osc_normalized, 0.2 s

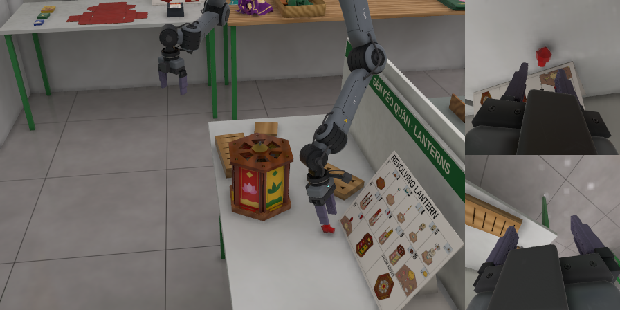R 260 -293 268, 0 0 -100, 0 -100 0, 94. L 355 458 68, -3 31 -95, -99 -10 0, 50. Base. Camera 1491 1001 1080, -65 -53 -54, -62 78 -2

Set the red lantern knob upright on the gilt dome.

[0.000, 0.000, 0.000, 0.000, 0.000, 0.000, -1.00, 0.000, 0.000, -0.008, 0.000, 0.000, 0.000, -0.05, 0.000, 0.000, 0.000]
